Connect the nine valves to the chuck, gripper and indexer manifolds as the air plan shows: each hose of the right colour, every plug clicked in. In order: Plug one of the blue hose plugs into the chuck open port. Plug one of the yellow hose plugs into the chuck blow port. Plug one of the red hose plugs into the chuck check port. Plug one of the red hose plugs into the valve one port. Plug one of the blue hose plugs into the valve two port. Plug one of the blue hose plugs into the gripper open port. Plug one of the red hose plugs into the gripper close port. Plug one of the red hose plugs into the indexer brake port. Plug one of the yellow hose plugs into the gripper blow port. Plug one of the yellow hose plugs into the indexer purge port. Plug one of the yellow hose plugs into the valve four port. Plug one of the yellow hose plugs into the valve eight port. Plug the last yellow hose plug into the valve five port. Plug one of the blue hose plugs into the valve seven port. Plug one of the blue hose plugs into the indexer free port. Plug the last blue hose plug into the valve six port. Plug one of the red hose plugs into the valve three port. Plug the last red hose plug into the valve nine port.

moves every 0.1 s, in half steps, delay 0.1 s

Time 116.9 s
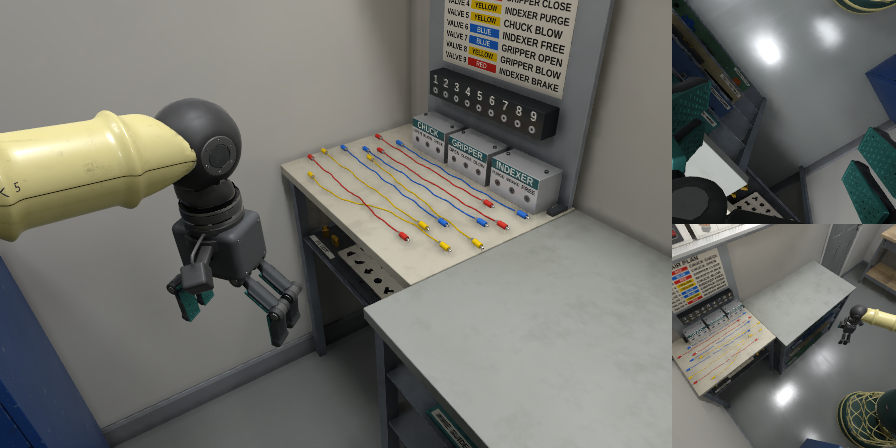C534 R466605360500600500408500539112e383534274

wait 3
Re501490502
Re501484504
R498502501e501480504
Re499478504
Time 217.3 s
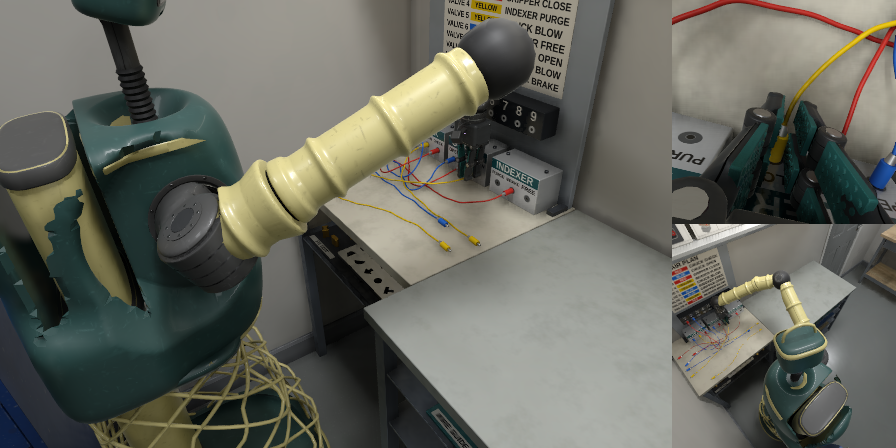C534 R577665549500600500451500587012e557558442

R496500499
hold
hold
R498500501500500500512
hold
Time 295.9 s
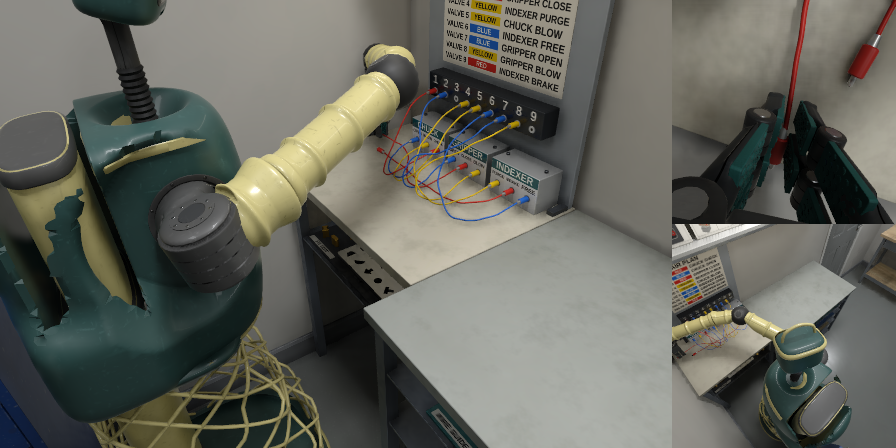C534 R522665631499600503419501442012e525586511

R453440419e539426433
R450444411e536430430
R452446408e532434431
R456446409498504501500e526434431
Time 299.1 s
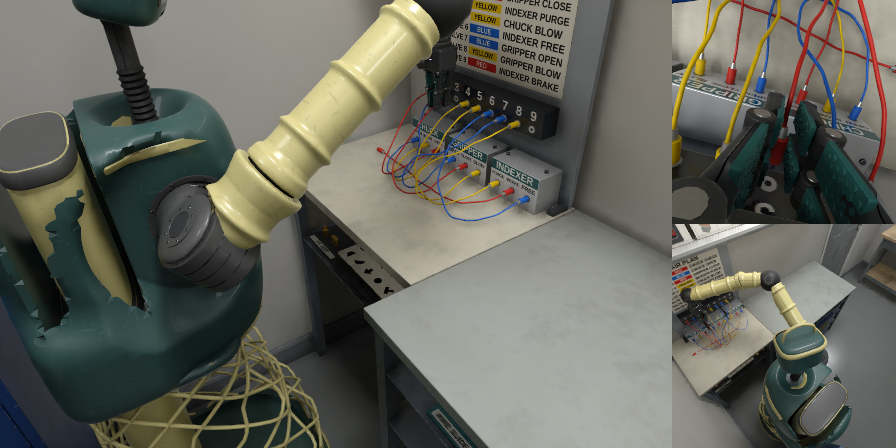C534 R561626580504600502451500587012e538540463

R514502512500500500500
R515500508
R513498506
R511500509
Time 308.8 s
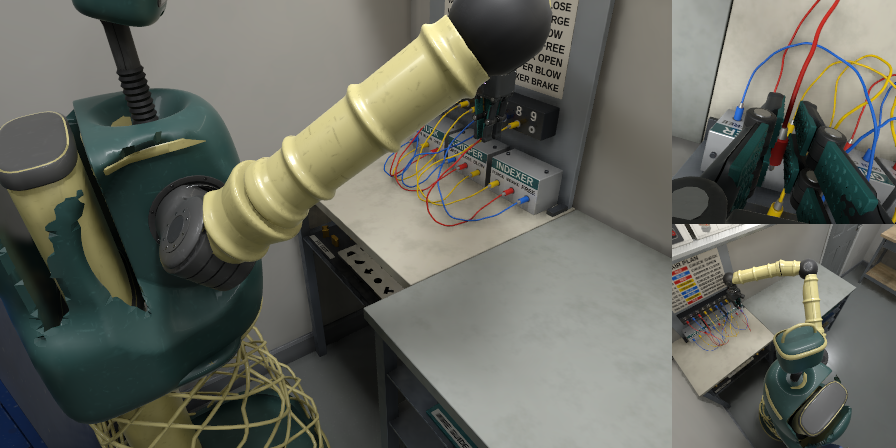C534 R584623518499600500449500586012e548538407

R557514507e514518518
R540508506e509512516
R525506507e506510513
R514502504e504506507
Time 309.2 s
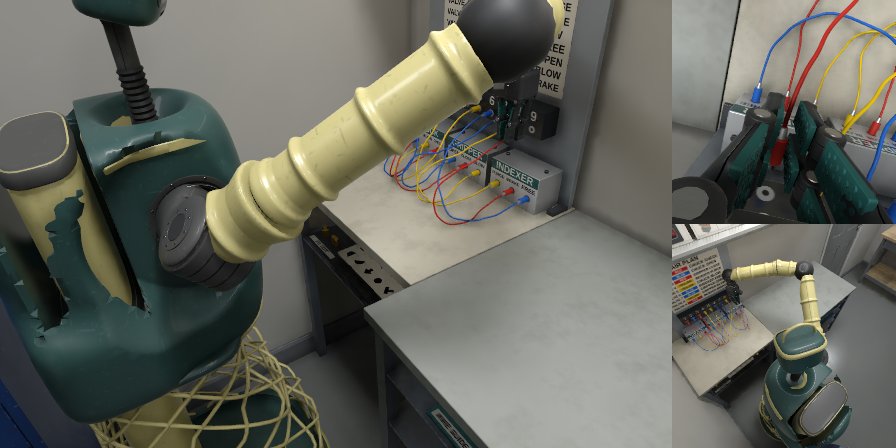C534 R592625519499600500451500587012e550540410

hold
R500500500
hold
hold
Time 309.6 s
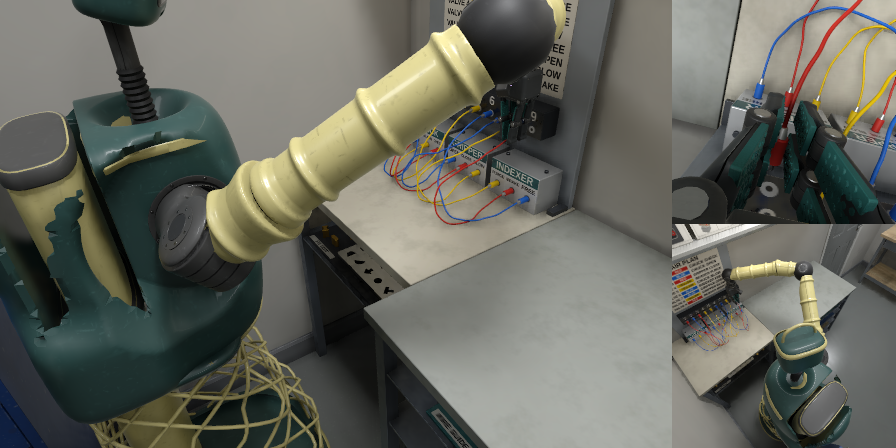C534 R593626519500600500451500587012e551541410

hold
R507500510
R517502520
R519504521
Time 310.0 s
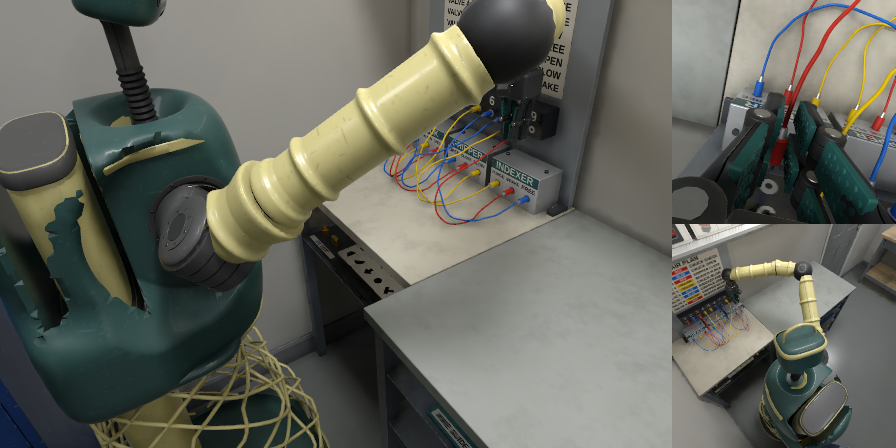C534 R595626521500600500451500587012e551541411

R515502514499500498500
R513498506
R511498507
R513500508
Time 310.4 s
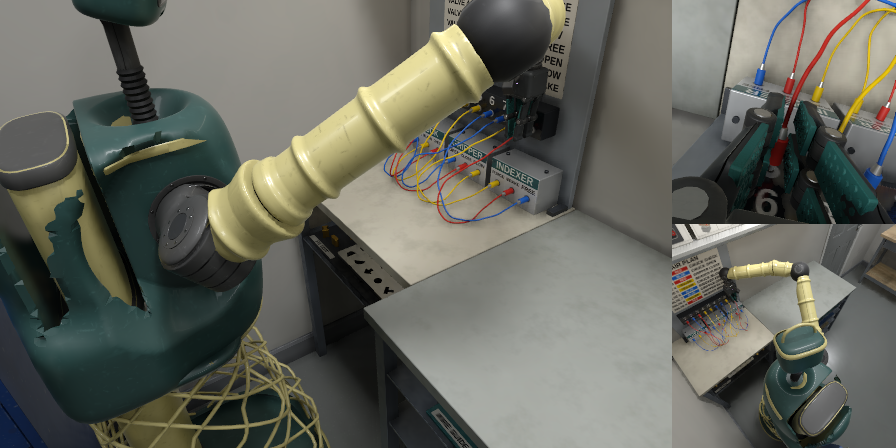C534 R598626523500600500451500587012e552542416

R515498508
R516500510
R516500510e507508508
R516500510
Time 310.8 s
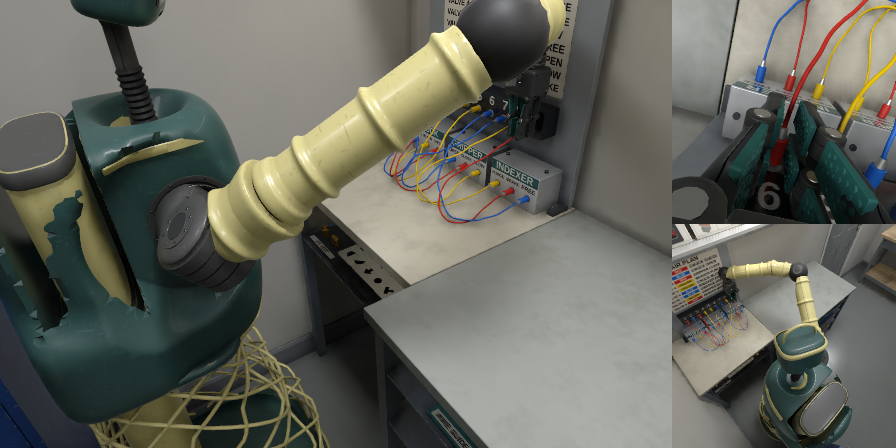C534 R600626525499600499451500587012e553544418

hold
hold
R503498501
R497498499
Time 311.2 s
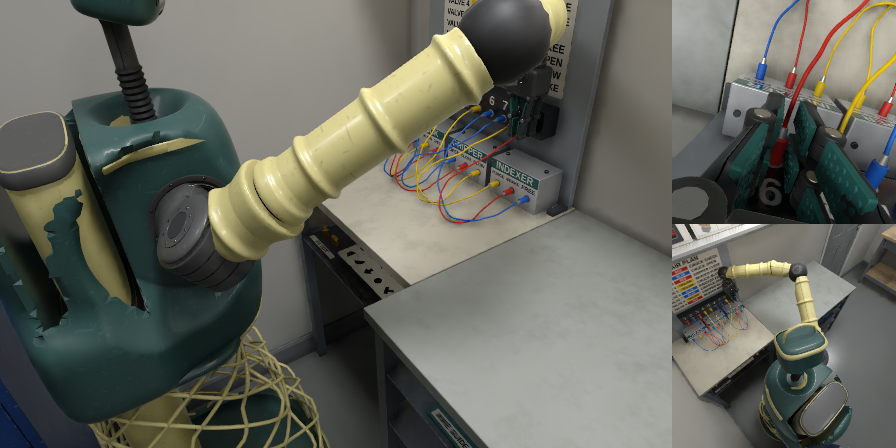C534 R600626525500600499451500587012e553544418

hold
hold
R498498501500500500512
R501498502
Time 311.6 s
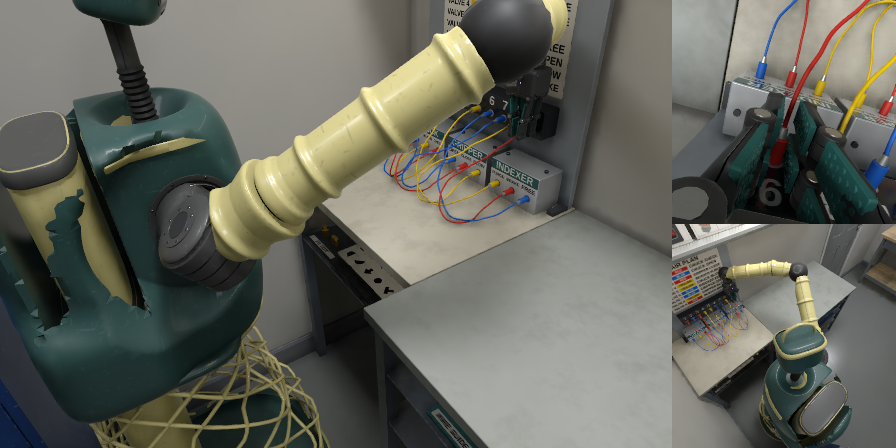C534 R600626525500600500451500587014e553543417

hold
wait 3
R498500501
hold
hold
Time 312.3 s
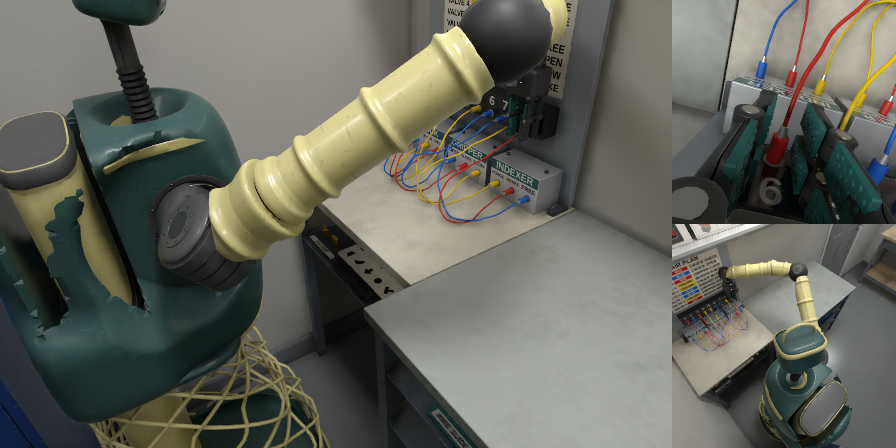C534 R600626525500600500451500587024e552543417

hold
R500486500
R498470501
R487454498499500498500
R470446493501498496500e481474479
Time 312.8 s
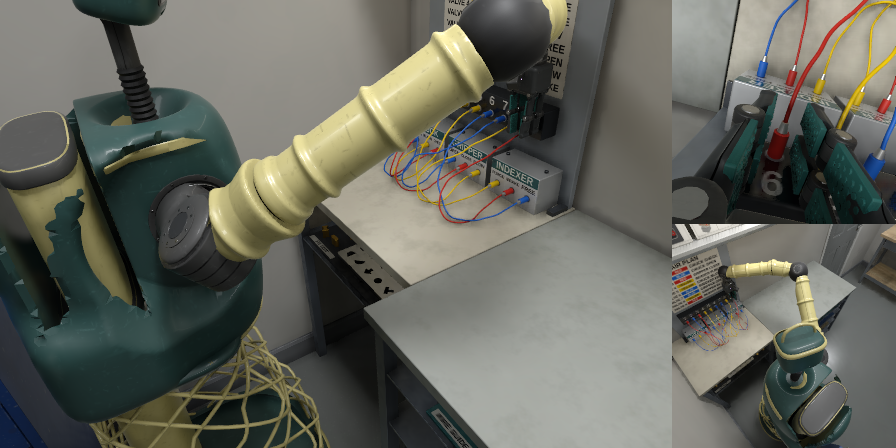C534 R600622525500600500451500587024e551540417

R441442485504496492500e473464456
R417442476506496492509e464452440
R401444473507494489500e455446432
R393448474508492487533e452450429
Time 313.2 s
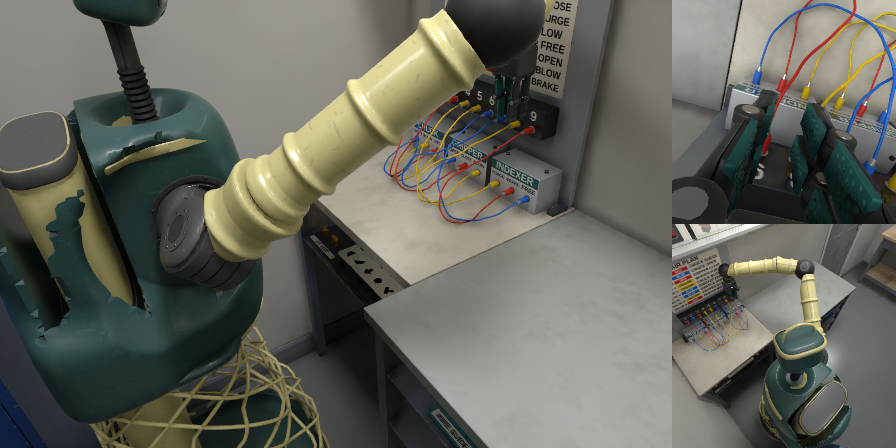C534 R589612522505600503449500586026e546534409

R391452474510492484500e450456430
R392452472510492484540e449458432
R392454470510490486500e449464434
R390456472509490489539e448466437
